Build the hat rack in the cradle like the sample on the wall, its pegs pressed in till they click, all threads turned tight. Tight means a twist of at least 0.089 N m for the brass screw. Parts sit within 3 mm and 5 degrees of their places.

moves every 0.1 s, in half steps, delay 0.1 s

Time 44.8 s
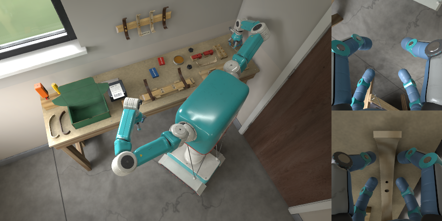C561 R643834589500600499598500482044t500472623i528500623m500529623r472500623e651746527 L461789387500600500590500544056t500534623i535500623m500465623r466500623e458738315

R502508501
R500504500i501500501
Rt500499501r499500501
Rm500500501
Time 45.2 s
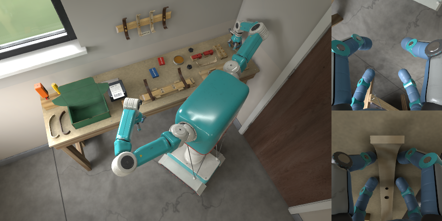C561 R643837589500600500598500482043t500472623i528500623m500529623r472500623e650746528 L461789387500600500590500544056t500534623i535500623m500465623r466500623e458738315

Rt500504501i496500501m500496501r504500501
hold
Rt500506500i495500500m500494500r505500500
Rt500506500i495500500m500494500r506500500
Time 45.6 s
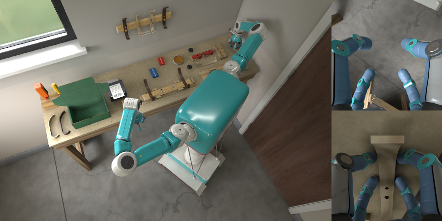C561 R643837589500600500598500482040t500474624i526500624m500527624r473500624e650746528 L461789387500600500590500544056t500534623i535500623m500465623r466500623e458738315

Rt500516493i478500490m500478490r522500490
Rt500527484i464500476m500465476r535500476
Rt500527482i464500473m500466475r534500475
Rt500522487i469500480m500470481r530500481
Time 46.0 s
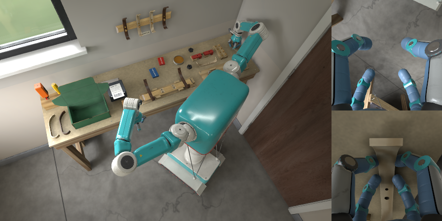C561 R642837590500600500598500482028t500479623i521500622m500521622r479500622e650746528 L461789387500600500590500544056t500534623i535500623m500465623r466500623e458738315

R503488497t500520489i471500482m500471482r529500482
R503462497r528500482
R500430500i472500482m500472482
R498410499t500519489i472500483m500472483r527500483
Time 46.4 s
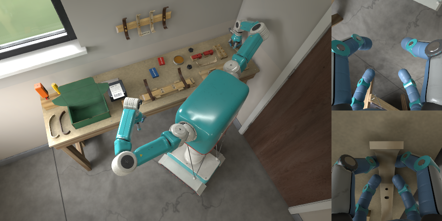C561 R643834589500600499598500482028t500480622i520500622m500521622r479500622e651745527 L461789387500600500590500544056t500534623i535500623m500465623r466500623e458738315

R489408491
R471418476
R449438457500502500500e531494466
R427466439500504500500e529502469
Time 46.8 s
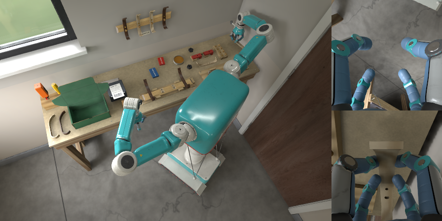C561 R640815587500600500598500482028t500480622i520500622m500521622r479500622e657742520 L461789387500600500590500544056t500534623i535500623m500465623r466500623e458738315

R413488426500506500500e520496476
R408496422499506502500t500520489i471500482m500471482r528500482e511494485
R406498421497504501500e505498494
R406498421499504502500
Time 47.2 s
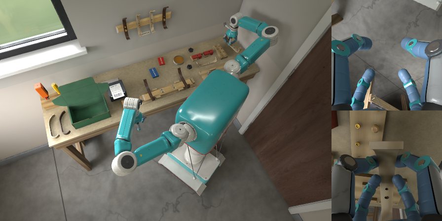C561 R619811570500600500598500478028t500480622i520500622m500521622r479500622e662741514 L461789387500600500590500544056t500534623i535500623m500465623r466500623e458738315

R406500421500504500500
R407498419498506499500
R408498422
R408498422499504502500
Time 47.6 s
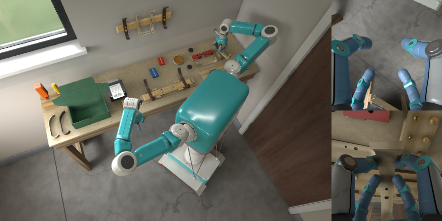C561 R601811555501600500597499476028t500480622i520500622m500521622r479500622e660741516 L461789387500600500590500544056t500534623i535500623m500465623r466500623e458738315

R406498421499506502500
R406496421
R408496422500504500500t500519490i472500483m500472482r528500483
R408498422500506500500
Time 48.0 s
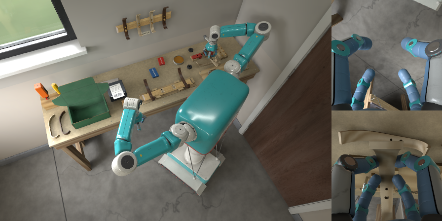C561 R581811538501600500596499473028t500480622i520500622m500521622r479500622e650741526 L461789387500600500590500544056t500534623i535500623m500465623r466500623e458738315

R406498421499506502500e401500554
R408498422499504502500e389494547
R408496422500504500500
R408498422500506500500
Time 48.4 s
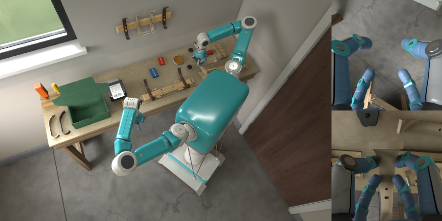C561 R560811521500600500595500470028t500480622i520500622m500521622r479500622e629741538 L461789387500600500590500544056t500534623i535500623m500465623r466500623e458738315

R407498423
R406498421499504502500
R408498422499504502500e365498488
R408496422499504502500e369494474
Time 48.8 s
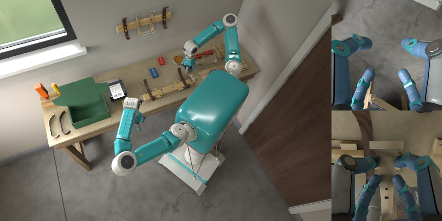C561 R540811504501600500594499467028t500480622i520500622m500521622r479500622e599742542 L461789387500600500590500544056t500534623i535500623m500465623r466500623e458738315

R412498423500504500500
R418502428498506499500
R436512443
R457524463496502500500
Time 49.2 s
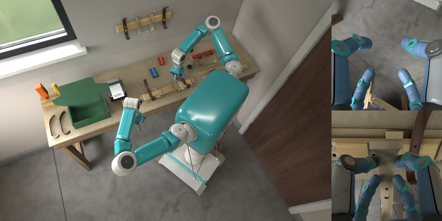C561 R520812488501600500593499463028t500480622i520500622m500521622r479500622e572742535 L461789387500600500590500544056t500534623i535500623m500465623r466500623e458739315

R480524482494500499500
R494512493
hold
hold
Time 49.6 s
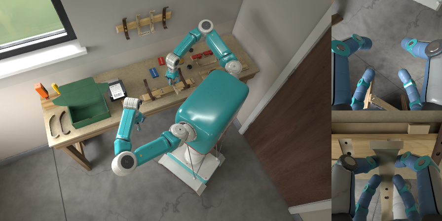C561 R514816483502600497593497463028t500480622i520500622m500521622r479500622e564746533 L461789387500600500590500544056t500534623i535500623m500465623r466500623e458739315

hold
R474504504
R446510509
R424516512
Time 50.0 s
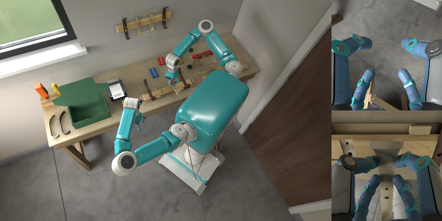C561 R512816483502600497593497463028t500480622i520500622m500521622r479500622e563746532 L461789387500600500590500544056t500534623i535500623m500465623r466500623e458739315

R417520513
R427528511
R446538509500498500500
R469542506
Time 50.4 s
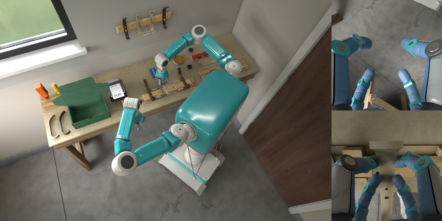C561 R495822486502600496593497463028t500480622i520500622m500521622r479500622e553752526 L461789387500600500590500544056t500534623i535500623m500465623r466500623e458739315

R488542501499500502500
R498532499
R503520499
R503508499
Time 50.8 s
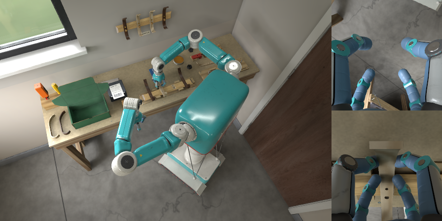C561 R491831487502600496593497463028t500480622i520500622m500521622r479500622e550758524 L461789387500600500590500544056t500534623i535500623m500465623r466500623e458739315

hold
hold
R503496499
R503488499
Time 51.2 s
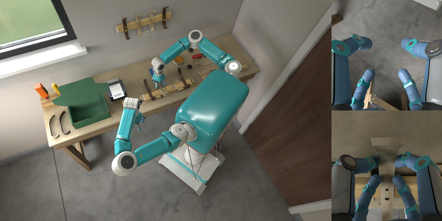C561 R491831487502600495593497463028t500480622i521500622m500521622r480500622e550759525 L461789387500600500590500544056t500534623i535500623m500465623r466500623e458739315

R503488499
hold
hold
R500496500t500518491i473500484m501472483r527500484
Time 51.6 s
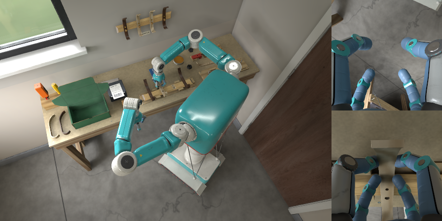C561 R491830487502600496593497463028t500480622i520500622m500521622r480500622e550758525 L461789387500600500590500544056t500534623i535500623m500465623r466500623e458739315

hold
R501502498496502514500
R503506499493502525500m501472483
R506504501494502517500m501473483e525498522
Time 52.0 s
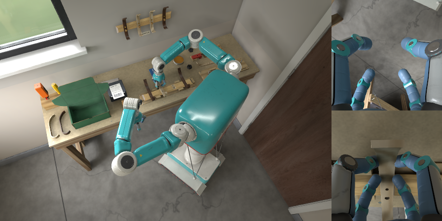C561 R491830486498600495593500463028t500480622i520500622m500521622r480500622e552758526 L461789387500600500590500544056t500534623i535500623m500465623r466500623e458739315

R506500501
R503500499503500493500t500517491m501473483r526500484
R501502498507500485500m501473483
R498502499508500482500m501473483
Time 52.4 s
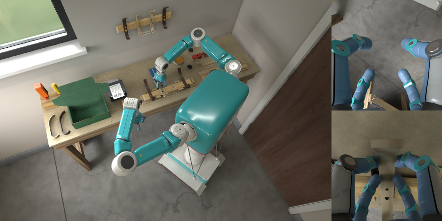C561 R491831487494600494593504462028t500480622i520500622m500521622r480500622e553758527 L461789387500600500590500544056t500534623i535500623m500465623r466500623e458738315

R498504499508500482500t500518491m501472483r527500484
Ri472500483m501472482r527500483
Rm501472482
Rm501472482
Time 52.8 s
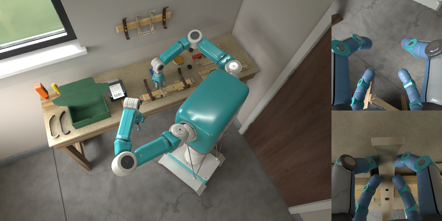C561 R491831487503600498593496462028t500480622i521500622m500521622r480500622e549757523 L461789387500600500590500544056t500534623i535500623m500465623r466500623e458738315

R501506498503500499500m501472482
Rm502472483r527500484
Rm502472482
R500504500m502471481r528500483
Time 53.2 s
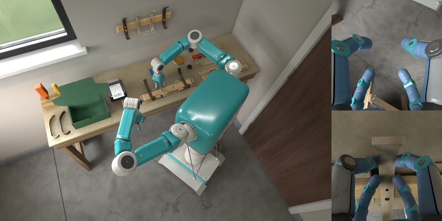C561 R491831487503600498593496462028t500480622i521500622m500521622r479500622e549757523 L461789387500600500590500544056t500534623i535500623m500465623r466500623e458738315

R500500500m502471481
R502496501501500503500m502471481
R504496502497500512500m502471481
R505496502493500521500m502472482
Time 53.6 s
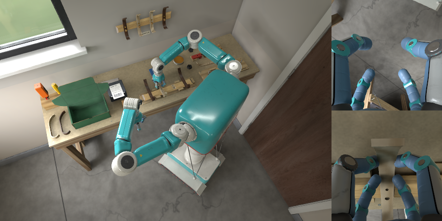C561 R491831487503600498593497462028t500480622i520500622m500521622r479500622e549757523 L461789387500600500590500544056t500534623i535500623m500465623r466500623e458738315

R506496501493500516500m502472482r527500483
R504496500m502472482
R501500498502500495500m502472482
R498500499506500487500m502472482
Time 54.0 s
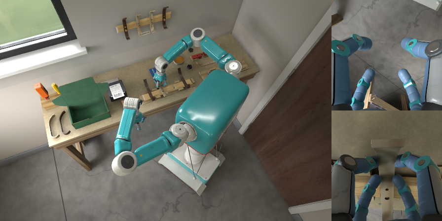C561 R492831487493600494593504462028t500480622i520500622m500521622r479500622e554757528 L461789387500600500590500544056t500534623i535500623m500465623r466500623e458738315

R498500499507500485500m502472482
R498500499506500487500m502472482
R499500497503500493500m502472482
Rm502472482
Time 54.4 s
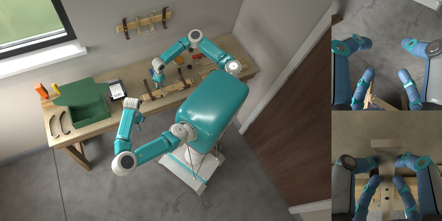C561 R491831487502600498593497462028t500480622i520500622m500521622r479500622e550758524 L461789387500600500590500544056t500534623i535500623m500465623r466500623e458738315

Rm502472482
Rm502472482
Rm502472482
Rm502472482
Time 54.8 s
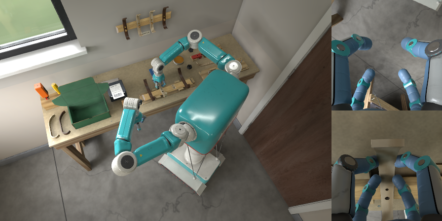C561 R491831487503600498593496462028t500480622i520500622m500521622r479500622e549758523 L461789387500600500590500544056t500534623i535500623m500465623r466500623e458738315

Rt500514493i478500488m502478487r521500488
Rt500505498i492500497m501492497r508500497
Rt500499500i501500500m500501500r499500500
Rt500498500i502500500m500502500r498500500
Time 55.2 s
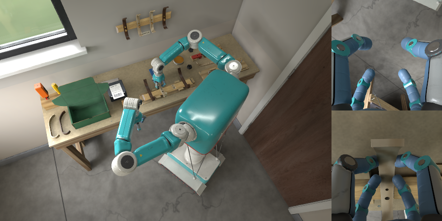C561 R491831487503600498593496462029t500479622i521500622m500521622r479500622e549758523 L461789387500600500590500544056t500534623i535500623m500465623r466500623e458738315

Rt500497500i502500500m500504500r496500500
Rt500497499i503500499m500505500r495500500
Rt500494500i507500500m500508501r492500501
Rt500494500m500506501r494500501
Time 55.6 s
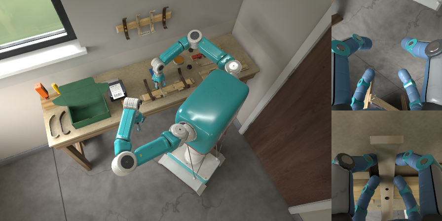C561 R491831487503600498593496462036t500475623i524500623m500524622r476500622e549758523 L461789387500600500590500544056t500534623i535500623m500465623r466500623e458738315

Rt500496501
R501496498
hold
hold
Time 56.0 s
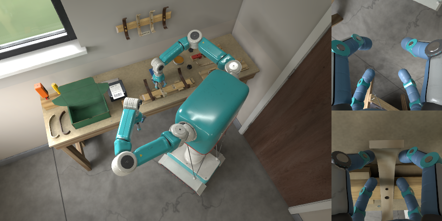C561 R491831487503600498593496462047t500470623i530500623m500530623r471500623e549758523 L461789387500600500590500544056t500534623i535500623m500465623r466500623e458738315

hold
hold
hold
hold
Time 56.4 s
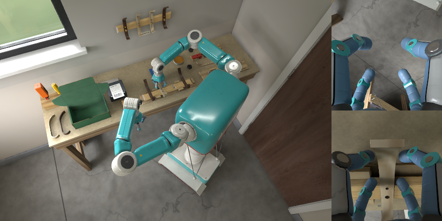C561 R491831487503600498593496462047t500469623i530500623m500530623r470500623e549758523 L461789387500600500590500544056t500534623i535500623m500465623r466500623e458738315

R503494499
R503488499
R500478500
R500456500
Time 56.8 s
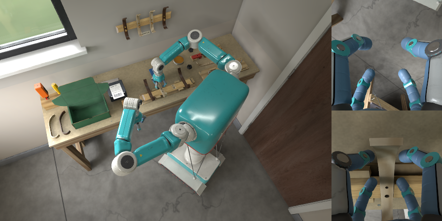C561 R491830487503600498593496462047t500469623i530500623m500530623r470500623e549757523 L461789387500600500590500544056t500534623i535500623m500465623r466500623e458738315

R504434502
R519420511
R537422521501496498500
R560448538500472500500
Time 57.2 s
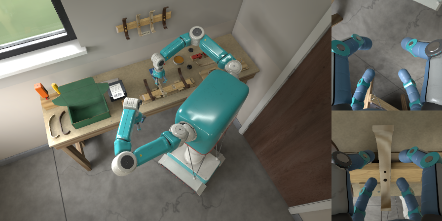C561 R493818488503600498593497462047t500469623i530500623m500530623r470500623e552750525 L461789387500600500590500544056t500534623i535500623m500465623r466500623e458738315

R578476550499446502500
R596494560499438502500
R606496567500440500500
R611498570500442500500e622494546
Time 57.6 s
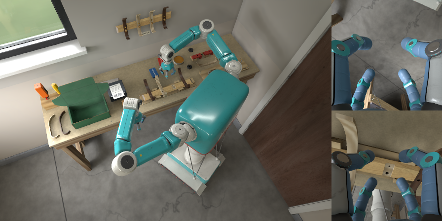C561 R509811498502600499600498494047t500470623i530500623m500530623r470500623e569746535 L461789387500600500590500544056t500534623i535500623m500465623r466500623e458738315

R611498570499442502500e628492533
R611498570499442502500e631496521
R611498570500440500500e636498510
R609498569500440500500e635498497
